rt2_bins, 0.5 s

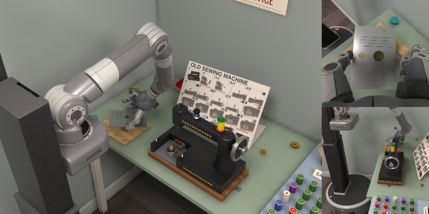R 507 206 72, -44 47 -76, 71 70 3, 118, tips 0 -74 176, 30 107 171, 0 67 179, -30 102 174. Base. Camera -494 -939 1321, 57 54 -62, 67 -74 -2

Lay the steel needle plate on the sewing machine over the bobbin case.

0 121 101 140 127 129 199 83 128 128 128 128 128 128 128 128 128 128 128 128 128 128 128
